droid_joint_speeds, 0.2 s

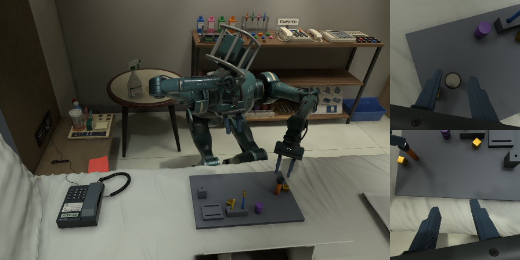R joints 138 48 -101 119 103 -86 -113, 417 -166 818, 48 2 -88, 6 -100 0, 43. L joints 107 8 -98 59 103 -67 9, 625 -27 723, 35 -31 -89, -66 -75 0, 37. Torso joints 14. Base. Camera 1321 -668 1547, -76 27 -59, 31 95 4

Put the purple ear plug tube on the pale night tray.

[0.00, 0.00, 0.00, 0.00, 0.00, 0.00, 0.00, 0.64, -0.04, 0.02, 0.00, 0.02, -0.02, 0.05, 0.01, 0.66, 0.000, 0.000, 0.000, 0.00]
